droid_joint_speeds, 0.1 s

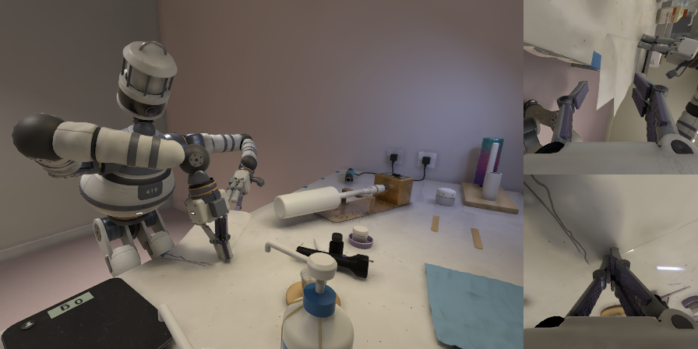R joints 136 24 68 88 -79 -65 65, 527 -75 20, 22 12 -97, 6 99 14, 0. L joints 132 87 58 137 -67 -22 -130, 361 140 33, 36 -79 -49, 20 -45 87, 73. Torso joints 348. Camera 915 -441 337, -58 78 -23, 80 60 1

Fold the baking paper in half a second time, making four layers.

[0.00, 0.00, 0.00, 0.00, 0.00, 0.00, 0.00, 1.00, -0.04, -0.40, -0.17, -0.04, -0.60, 0.37, 0.63, 0.39, 0.000]
